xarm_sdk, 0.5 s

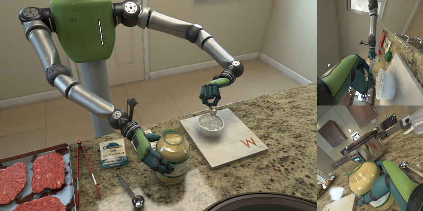R 788 199 98, 34 88 -32, 94 -34 6, 96, tips 16 -15 122, 20 110 122, 2 104 125, -13 104 122, -28 95 107. L 605 422 104, 67 -38 -63, 7 89 -45, 0, tips 19 -38 107, 19 -51 107, 7 -45 63, -10 -43 56, -22 -42 51. Camera 1279 10 693, -76 23 -61, 29 96 0
right.set_servo_cartesian([788.2, 199.1, 98.3, 169.6, -70.7, 80.0])
right.set_gripper_position(850)
right.move_thumb(16.1, -14.7, 122.0)
right.move_index(19.8, 110.5, 122.0)
right.move_middle(1.9, 103.7, 125.5)
right.move_ring(-12.9, 104.1, 121.7)
right.move_little(-28.2, 94.6, 106.8)
left.set_servo_cartesian([604.8, 422.5, 104.5, -144.4, 38.7, -160.7])
left.set_gripper_position(0)
left.move_thumb(18.7, -38.4, 106.9)
left.move_index(19.3, -50.8, 107.2)
left.move_middle(6.8, -45.0, 62.8)
left.move_ring(-9.8, -43.2, 56.2)
left.move_little(-22.0, -41.8, 51.0)

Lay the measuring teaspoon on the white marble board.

right.set_servo_cartesian([787.6, 199.6, 99.3, 169.5, -70.6, 80.2])
right.set_gripper_position(812)
right.move_thumb(15.5, 22.6, 125.4)
right.move_index(20.3, 82.0, 128.7)
right.move_middle(4.2, 77.4, 124.2)
right.move_ring(-12.3, 99.5, 122.7)
right.move_little(-28.0, 91.2, 108.0)
left.set_servo_cartesian([603.8, 420.4, 109.3, -129.7, 25.3, -150.0])
left.move_thumb(19.9, -46.9, 103.1)
left.move_index(21.5, -42.3, 100.7)
left.move_middle(6.7, -45.1, 63.0)
left.move_ring(-10.1, -43.6, 55.5)
left.move_little(-21.7, -41.8, 51.2)
